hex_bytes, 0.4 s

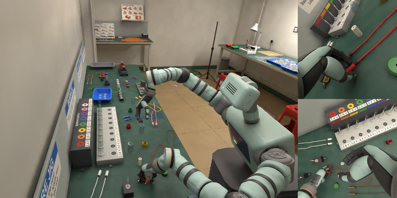R 0 508 803, 18 61 -77, -63 67 38, 30, tips 13 18 104, 20 61 105, 5 61 105. L 30 735 649, 0 100 0, 93 0 -37, 21, tips 12 -23 104, 20 -56 105, 5 -56 105. Base. Camera 747, 2 45 89, 100 -5 0

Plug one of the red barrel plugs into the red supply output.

7FD7FC7FE800800800A03800800800800800800800800800801801821800800800BD580080080080D8047FF8007F680C800800800
